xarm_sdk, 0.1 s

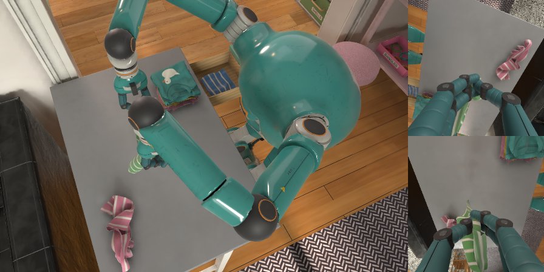R 510 -44 946, 0 13 -99, -100 -7 -1, 0, tips 0 -4 145, 12 -2 145, -12 6 148. L 497 155 970, -2 -2 -100, 93 36 -3, 0, tips 0 3 143, 12 -2 146, -12 5 142. Base. Camera 522 530 1740, -18 -46 -87, -94 34 2
right.set_servo_cartesian([510.1, -43.6, 946.1, -179.4, 7.6, -85.8])
right.set_gripper_position(0)
right.move_thumb(0.0, -3.9, 145.3)
right.move_index(11.5, -1.9, 145.3)
right.move_middle(-11.5, 6.4, 147.9)
left.set_servo_cartesian([496.7, 154.6, 970.2, -178.4, 0.8, 111.3])
left.set_gripper_position(0)
left.move_thumb(0.0, 3.3, 142.6)
left.move_index(11.5, -1.7, 146.4)
left.move_middle(-11.5, 4.7, 142.5)
base.move(0.0, 0.0, 0.0)

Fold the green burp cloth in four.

right.set_servo_cartesian([511.9, -47.5, 951.0, -179.6, 3.6, -86.3])
right.move_thumb(0.0, 21.1, 129.5)
right.move_index(11.5, -18.7, 135.5)
right.move_middle(-11.5, -16.5, 135.7)
left.set_servo_cartesian([495.3, 154.9, 963.0, -179.0, 0.5, 102.4])
left.move_thumb(0.0, -15.2, 131.0)
left.move_index(11.5, 16.8, 135.1)
left.move_middle(-11.5, 14.1, 136.7)
base.move(0.1, 0.0, 0.0)
